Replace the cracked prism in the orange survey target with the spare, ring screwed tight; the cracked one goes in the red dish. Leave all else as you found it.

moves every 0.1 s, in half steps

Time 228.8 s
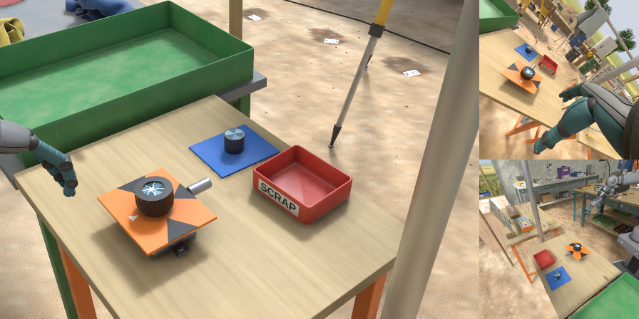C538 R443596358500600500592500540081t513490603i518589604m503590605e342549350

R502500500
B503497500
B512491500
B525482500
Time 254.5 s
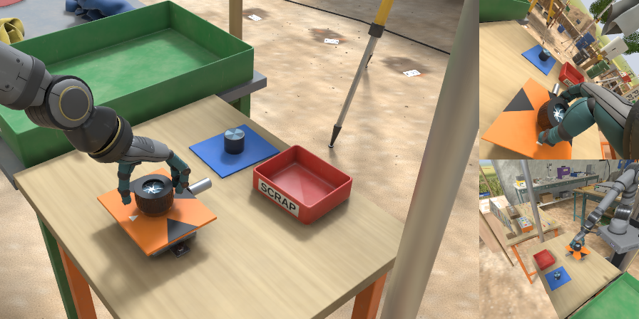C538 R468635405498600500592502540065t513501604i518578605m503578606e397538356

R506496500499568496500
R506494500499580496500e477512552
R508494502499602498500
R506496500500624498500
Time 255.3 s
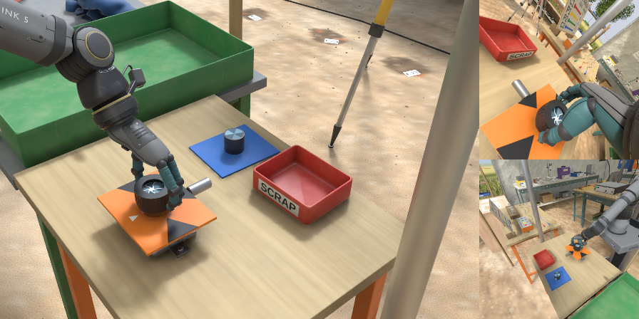C538 R470634405501600501569500427065t513501604i518578605m503578606e394547379

R499502498500648500500
R497502497500648502500
R499502498500648502500
R499500498500648502500e585586531
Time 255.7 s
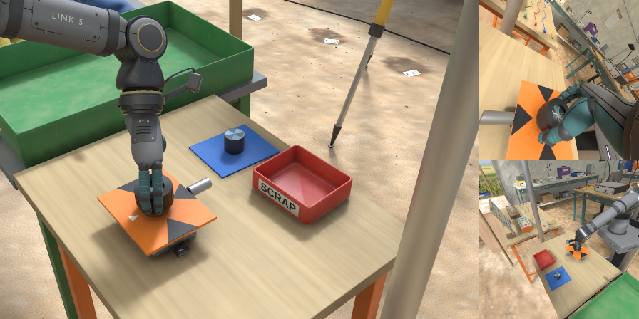C538 R470635404501600500496500400065t513501604i518578605m503578606e403560391

R499500496501648502500
R499500496501648502500
R499498496501648502500
R499498496500628502500t500505500i499494500m500495500
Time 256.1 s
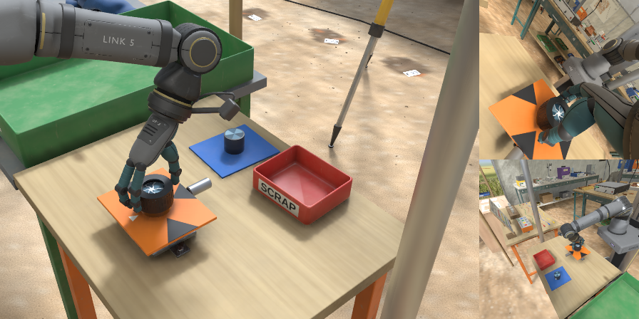C538 R469635404501600500426501433065t513501604i518578605m503578606e416570392

R501498496500586502500m500490500
R501496496500546502500t500505500m500496500
R500498498t500505500i500495500m500495500
Rt500505500i500495500m500500499
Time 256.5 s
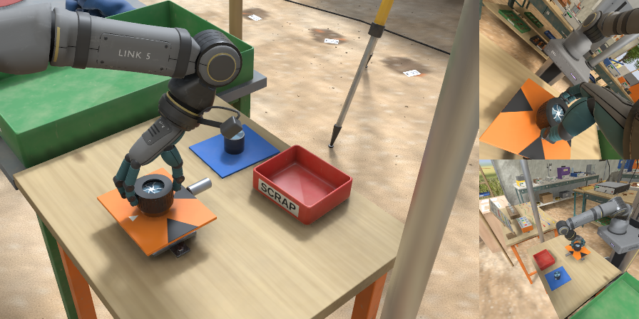C538 R469635404500600500410500457053t513507604i518572605m503572606e421572389

Ri500497500m500498499
Rt501519498i500488499m500493498
Rt502533493i499478497m500488498
Rt503539489i499474495m500486497
R500498498500486500500t502536490i499476495
R500498500500458500500t502535491m501486498
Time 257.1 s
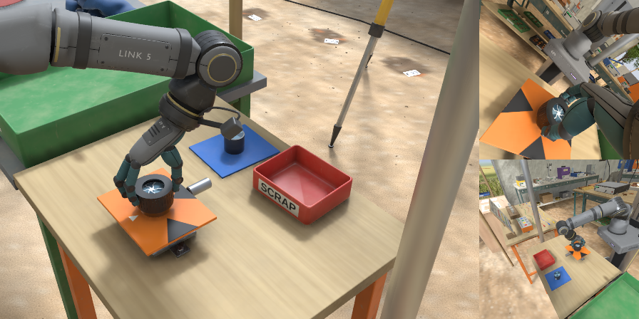C538 R469635404500600500410500456049t513509605i518570605m503571605e421572389

R500498500500422500500t502530493i499479496m501488498
R502498500500390500500t501523496i500484498m501491499
R502498500500368500500t500516498i500488499m501493499
R502498500500356500500t499512499i500491500m501495500
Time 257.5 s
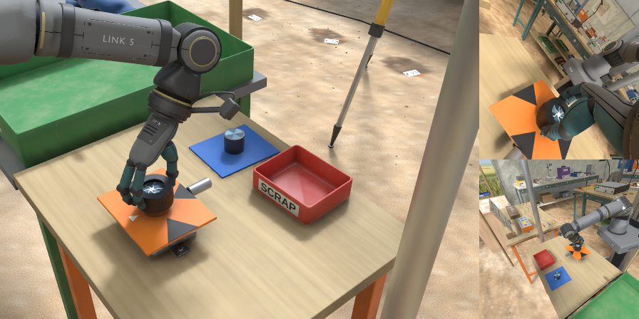C538 R469635404500600500441500419049t514509605i518570605m503571605e415569392

R502496500500352500500t499509499i500493500m501496500
R501496502498350500500t499508500i499494500
R501496502498350500500t500512499i499492499m500495499
R501498502498350500500t501520497i499487498m500492498
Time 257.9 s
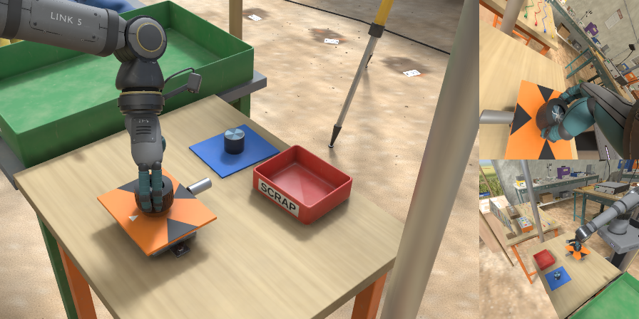C538 R470635404501600500516500401051t512507605i517570605m503571606e401559390

R500498502500350502500t503532493i500480497m500488498
R500496502500350502500t503537490i500477495m501487497
R498496501500350500500t503535491i500479496m501488498
R498498501500350500500t502532493i499481497m501490498
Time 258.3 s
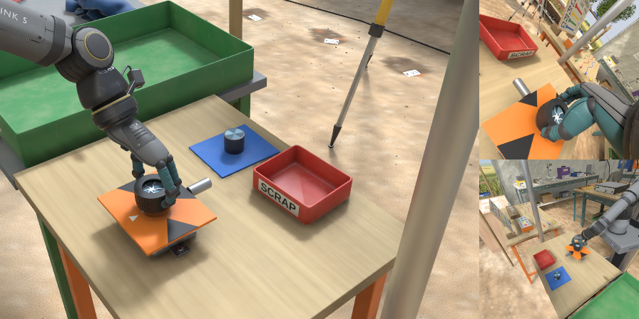C538 R470634405500600500582500443049t513508605i518568605m503569605e392546378

R498498500500356500500t502527495i499485498m501492499
R498498500500366500500t501520497i499489499m500494499
R496500499502378500500t501514498i499492499m500496499
R498498500502400500500t500510499i499495500m500497500
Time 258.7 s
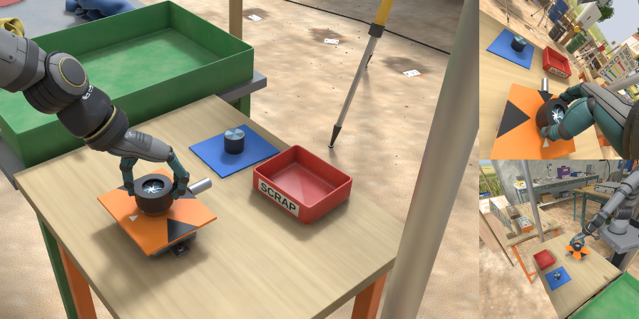C538 R469634405499600499599501514050t513508605i518570605m503571605e393539363

R500498498502424499500t500508500
R502498499500442498500t500510500i500492500m501494500
R502498499500452498500t500516498i500487499m501492499
R500498498500454500500t501527495i500482497m501490498
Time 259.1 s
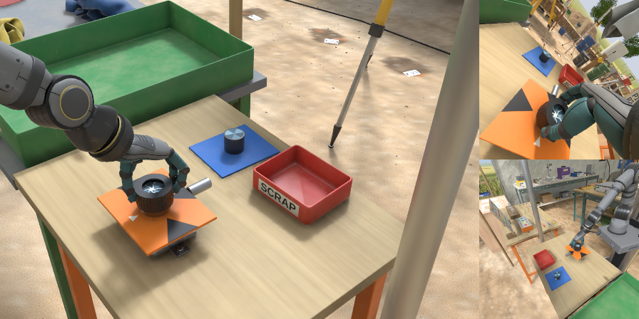C538 R469634405500600500587500549050t513508605i518570605m503571606e398537355

R500498498500456500500t502537490i499476495m501487497
R500498498500454500500t502535491i499477496
R500498498500444500500t501531493i499479497m500488498e536506462
R500498498500432500500t501527494i499482497m500490498
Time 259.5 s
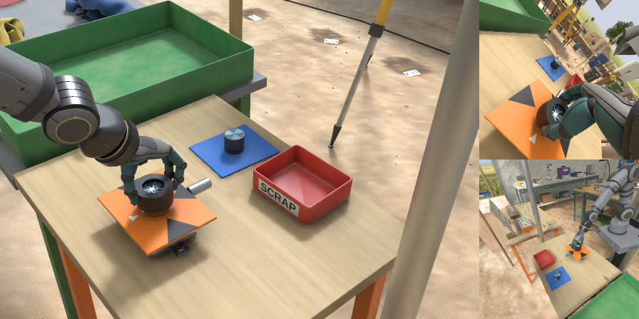C538 R469634404500600499573501569049t514509605i518570605m503571605e403538349

R502496500502422500500t500521497i499485498m501492499
R502496500502408500500t499514498i499489499m501494499
R502496499503388503500t499510499i500492499m501495499
R502496499501368502500t499509499i500494499m501496499
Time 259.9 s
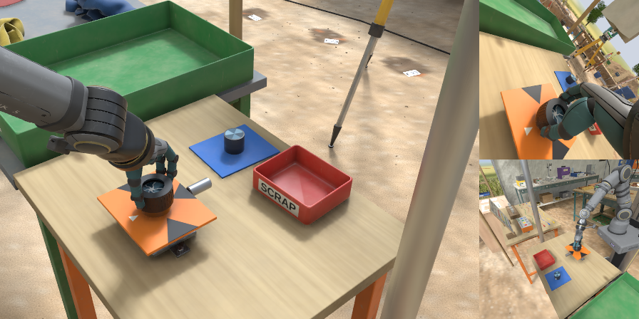C538 R468634404500600499535501594050t513508605i518570605m503571605e411540343

R501496496502356500500i500494500
R501496496502352500500t500518498i499491499m500495499
R503498495500352500500t500528495i499485498m500492499
R503498495500350500500t501534493i499481497m500490499
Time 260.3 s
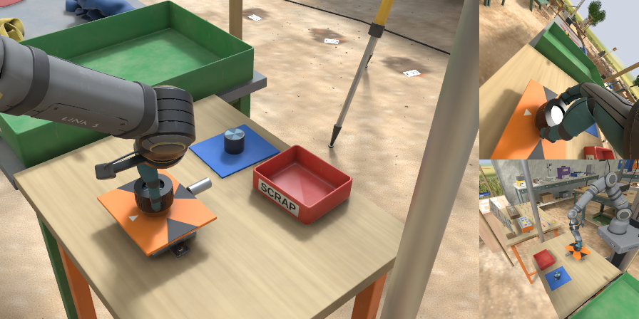C538 R468634404500600501459499591050t514507605i517569605m503569605e427550340

R505498495498350500500t501533493
R505498497498350500500t500529494i500483497m500491498
R504498499498350500500t499525496i500485498m500492499
R504498499498350500500t498520497i500487499m501493499
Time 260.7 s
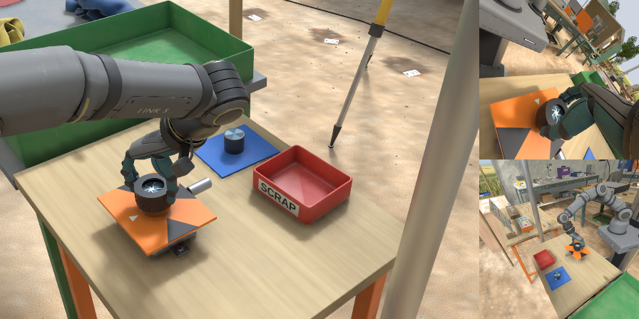C538 R469634404500600501406500534049t514508605i518570605m503570606e439563348

R504498499496350499500t498515498i499490499m501495499
R504498501496352499500t498511498i499493499m501496499
R504498501496352499500t499510499i499493499
R501498502496372499500t500512499i499492499m500494499
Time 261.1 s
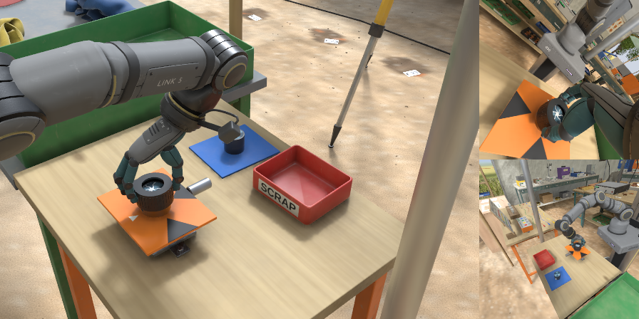C538 R469634404500600501410500457050t512508604i518570605m504571606e441570360

R501498502496412499500t501518498i499488499m500492499
Rt502524497i499485499m500491499
Rt502525496i499484498m500490499
R500498500t502524496
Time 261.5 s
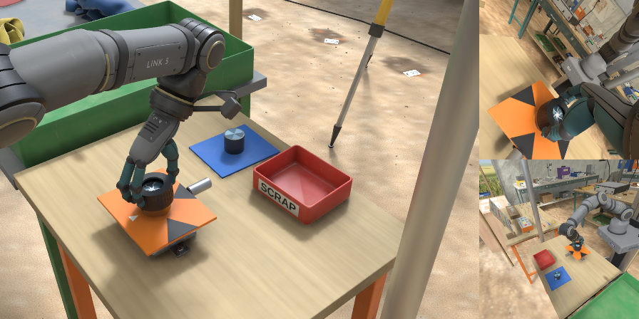C538 R470634404500600500432500427049t512509604i518570605m504571606e439570364

R500498500500498500500t502523496
hold
Rt502521497i500486498m500491498
Rt501519497i500487498m500492498
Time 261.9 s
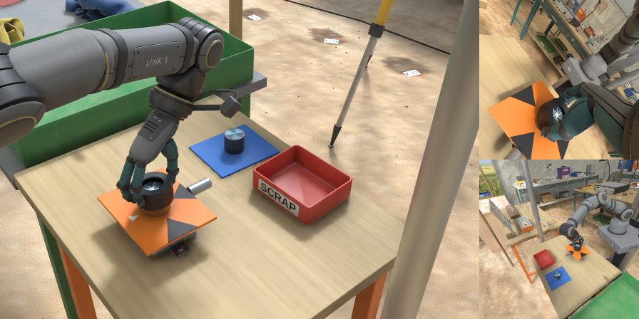C538 R469633404500600500432500426049t513509604i517570605m503571606e439570364

R500496498t501517498i500489499m500493499
R500486498500504500500t500516498
R500472498500516500500i499490499m501494499
R501456496500536500500
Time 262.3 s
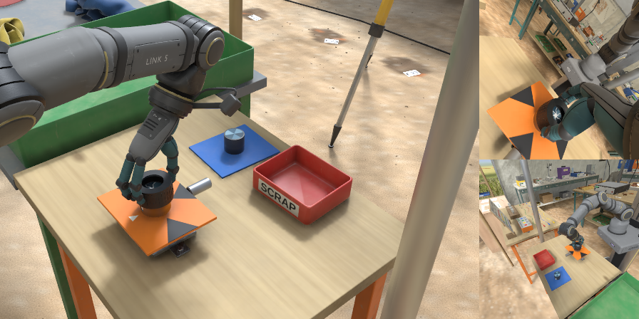C538 R469632404500600500431500428050t513508604i518570605m503571606e439570364

R495454505500558498500
R478462523500576500500t501518498i499489499m500493499
R459476548500590500500t501519498i500488499
R440488567500602500500
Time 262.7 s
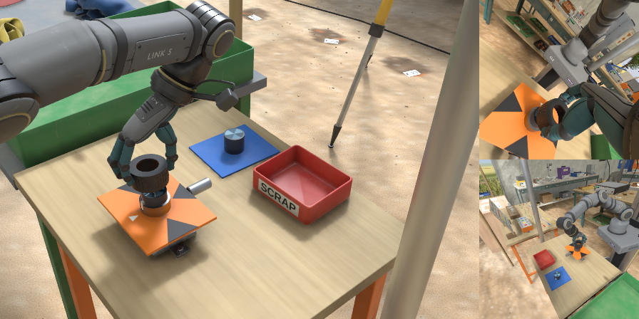C538 R467626407501600500410500456050t513508604i517570605m503571606e439568362

R428496581500612500500t501520497
R422500590502618500500i499487499
R420506591501622502500t501521497m500492499
R419514593501622502500
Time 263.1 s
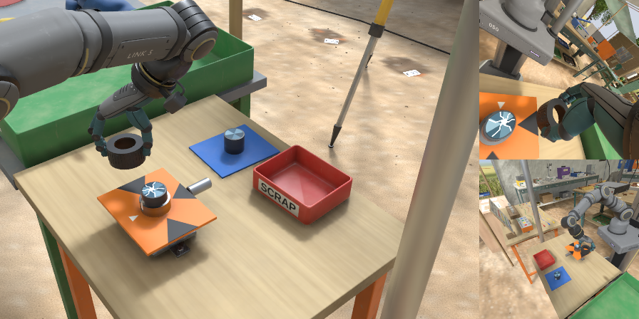C538 R456626420501600500401501514049t513508604i518570605m503571606e436562359

R428538581501608502500t501520497
R448576559502578500500
R469604533502548500500
R486610515
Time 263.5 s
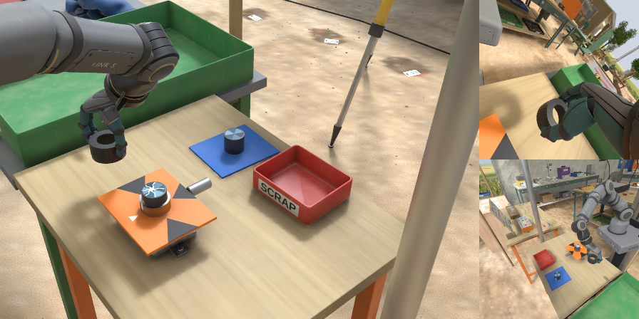C538 R446635431500600499419500559049t513508604i517570605m503571606e432557357

R495594505
R498568500
R500542498
R500522498
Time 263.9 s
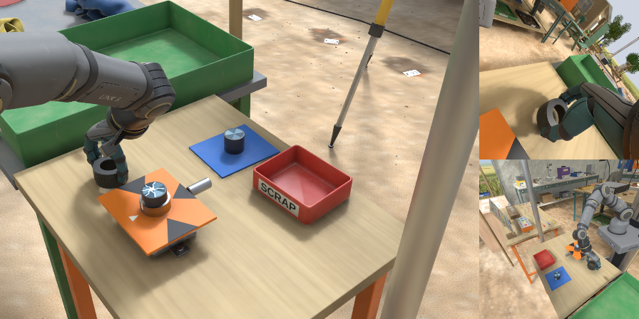C538 R446647431500600500422500562049t513508604i517570605m503571606e436562358

hold
hold
hold
Rt501516498i500490499m501494499
Rt500506500i500496500m500498500
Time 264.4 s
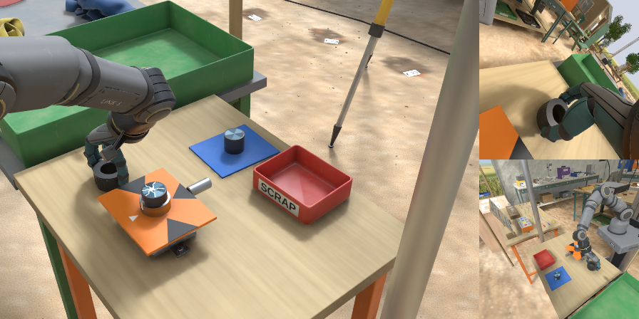C538 R446649431500600500422500562050t513508604i518570605m503571606e436562358

Rt500499500i500501500m500501500
Rt500499500m500501500
Rt500499500i500502500m500502500
Rt500498500i500502500m500503500
Rt500495500i500505500m500505500
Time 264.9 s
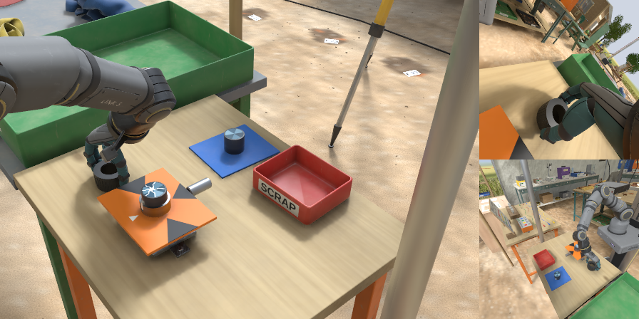C538 R446649431500600500422500562055t513506604i518572605m503573606e436562358

Rt500493500i500507500m500506500
Rt500495500i500505500
hold
R500496500
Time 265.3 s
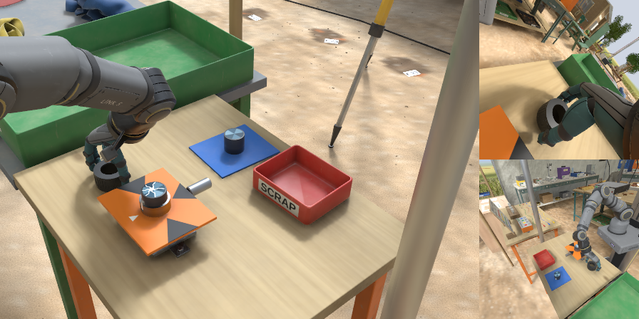C538 R446649431500600500422500562066t513500604i518578605m503578606e436562358

R500472500
R500442498500502500500t500502500i500498500m500498500
R503404495500506500500t500505500i500496500m500495500
R510380486500516500500t500505500i500496500
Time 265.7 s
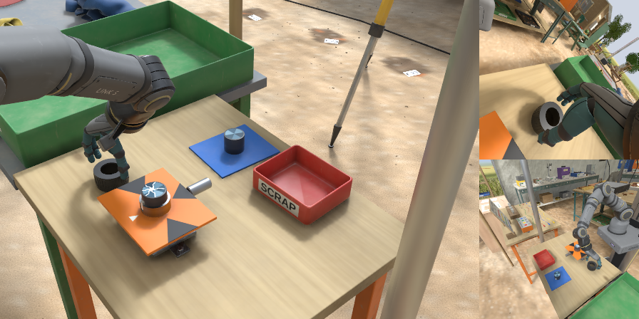C538 R446642431500600500422500563063t513501604i518576605m503577606e434559357

R530392462500546500500t500505500i500496500m500495500
R553424437500580500500i500499500m500499499
R570460417500606500500t500509500i500494500m500497499
R581482405500620500500t500501500i500499500m500499500
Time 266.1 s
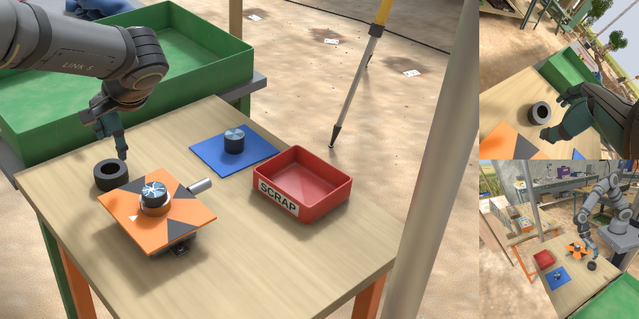C538 R452628424501600500447500585054t513507605i518573605m503573605e424548348

R584494401500626500500t500509500i500494500m500496500
R584500401500624500500t500498500i500501500m500500501
R571510415500606500500
R554522433500582500500m500501500
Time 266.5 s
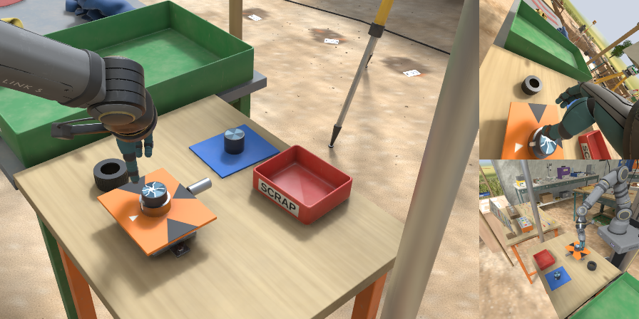C538 R464628410500600500509500600049t513509605i518570606m503571606e412540343

R535534459500552500500
R518542478t500502500i500498500m500497500
R508534492t500508500i500493500m500492500
Rt500512500i500489500m500488500
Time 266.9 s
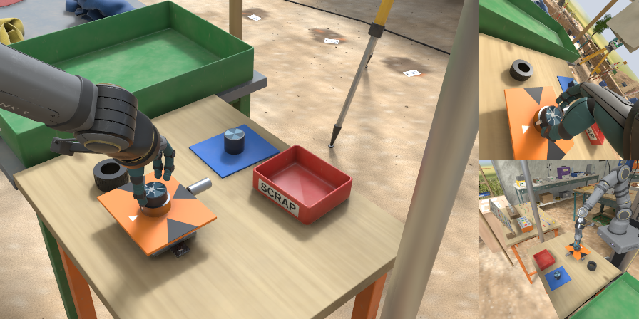C538 R469633404500600500531500595047t513510605i518569606m503569606e411540342

Rt500512500i500488500m500488500
R500502500t500502500i500498500m500499500
Rt500507499i500496499m500498499
Rt501516496i500492498m501496498
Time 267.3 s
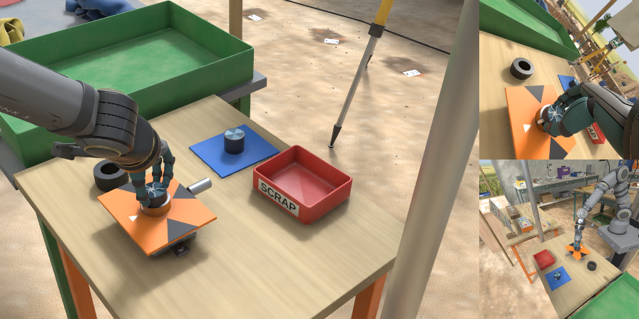C538 R469634404500600500532500595034t513516605i518562606m503562606e412541342

Rt501520495i500488497m501494498
hold
Rt502520495i499486497m500491498
hold
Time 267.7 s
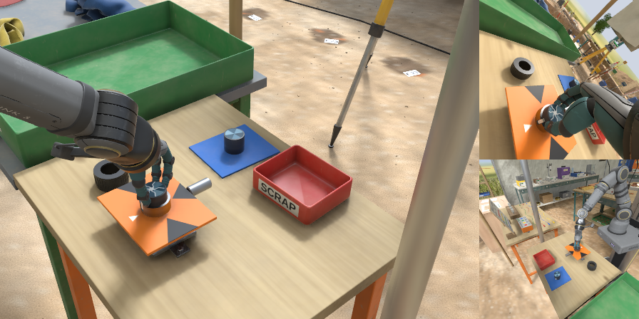C538 R469634404500600500531500595031t513518604i518561605m504562605e412541342

hold
Ri499487497
hold
hold
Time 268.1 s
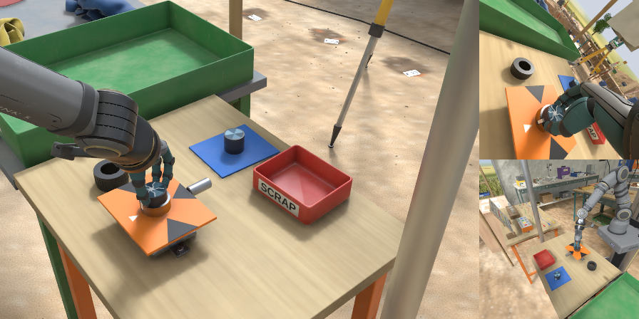C538 R469634404500600500531500595031t513518605i518561605m503561605e412541342

hold
hold
R502500500
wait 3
R502484500
R504468501500502500500
R515454506500506500500
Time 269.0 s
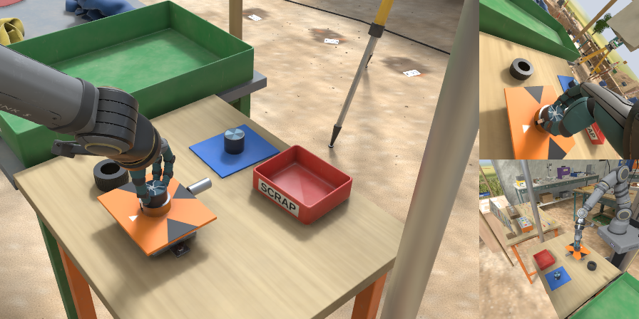C538 R469633404500600500532500595031t513517605i518561605m503561605e411540342

R532452512500514500500
R569466528500526500500
R606484539500540500500
R632498547500550500500
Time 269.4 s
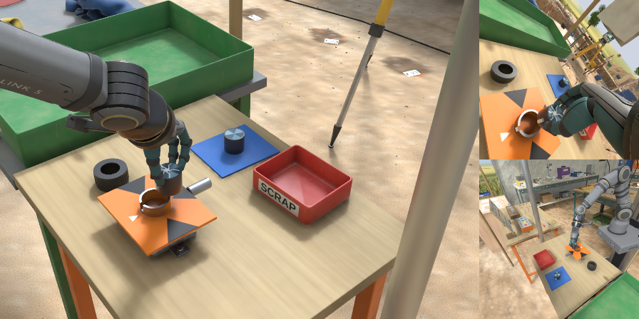C538 R477627408500600500542500591031t514517605i518561605m503560606e413541345

R644504552500556500500
R647508555500558498500
R647508555500560498500
R649508556500560498500
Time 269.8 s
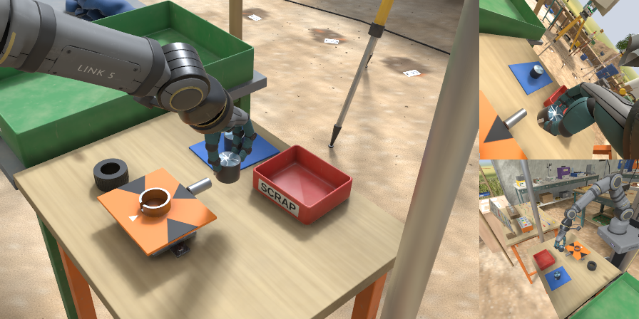C538 R499628416498600500567501574031t514517605i518561605m503560606e424549356

R647510555499558498500t500521494
R636526550499554496500
R615546545499546496500
R577570531499532496500
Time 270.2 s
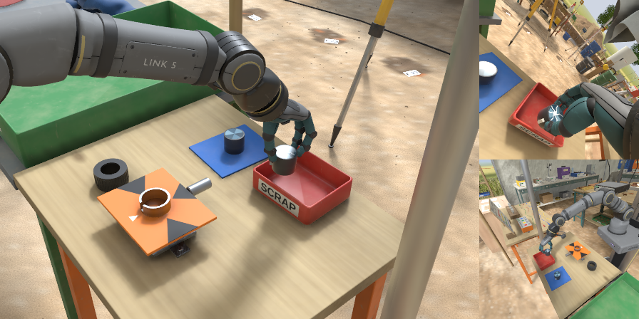C538 R521631424499600500586501552031t513517605i518561605m503561606e434566371

R541584518
R517576506
R506556500
hold
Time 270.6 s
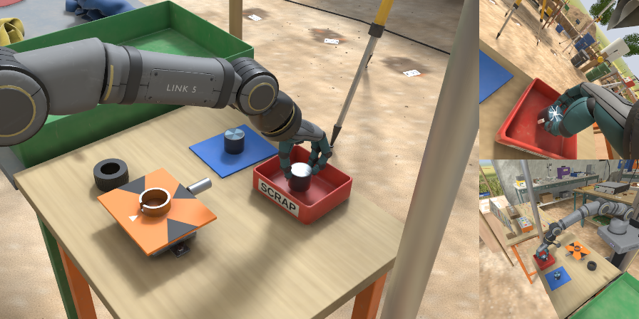C538 R526643426500600499589501545031t513517604i518561605m503561606e437577375

R500514498
hold
hold
hold
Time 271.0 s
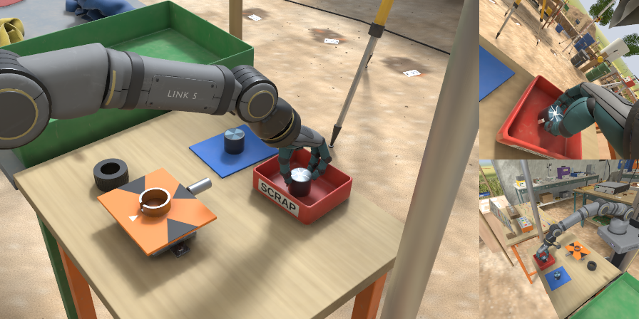C538 R526645426500600500589500545031t513517604i518561605m503561606e437577375

hold
Rt501516496i500491498m501494498
Rt500505499i500497499m500498499
Rt500499500i500501500m500501500
Rt500499500i500501500m500501500
Rt500498500i500502500m500502500
Rt500498500i500502500m500502500
Rt500495500i500506500m500506500
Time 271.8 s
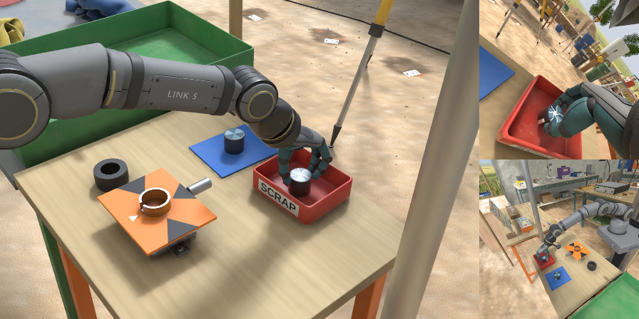C538 R526645426500600500589500545036t513514605i518563605m503563605e437577375

Rt500494500i500506500m500507500
Rt500496500m500505500
hold
R500494498
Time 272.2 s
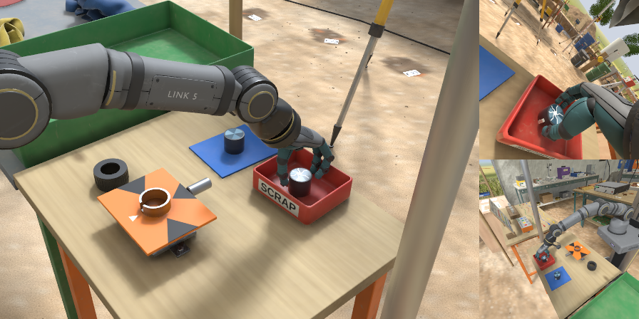C538 R526645426500600500589500545047t512510605i518569605m503569605e437577375

R500474498
R498448501
R486424513502504500500
R472414530502506500500t500498500i500502500m500502500
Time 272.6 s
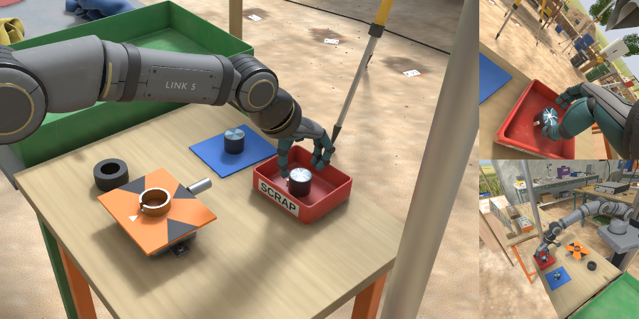C538 R525639427500600500589500545047t512510605i518569605m503569605e436575375

R447434557500510500500t500495500i500505500m500505500
R424460580500514500500i500504500
R410484595500516500500
R405494602500518500500
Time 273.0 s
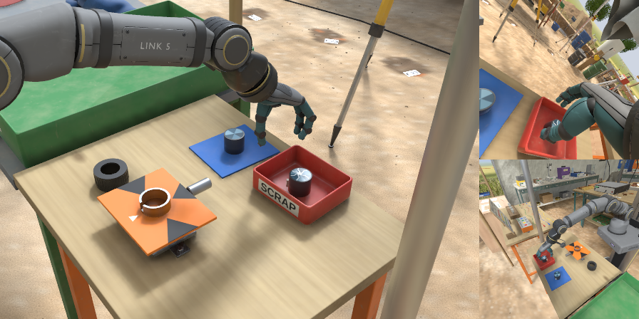C538 R516631437500600500592500539055t512505605i518573605m503574605e429570381

R403498601500518500500
R407500599500516500500
R428514575500514500500
R452528550
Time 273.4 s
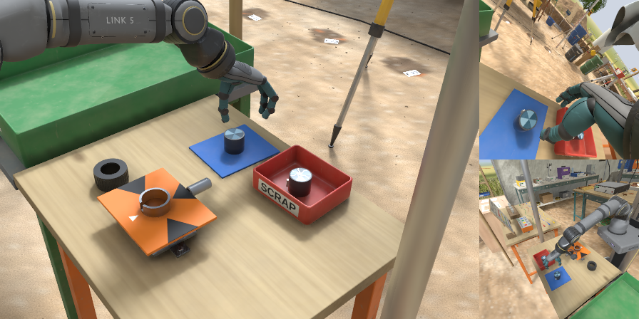C538 R501631452500600500595500530056t512505605i518573605m503574605e420571389

R475528525
hold
hold
hold
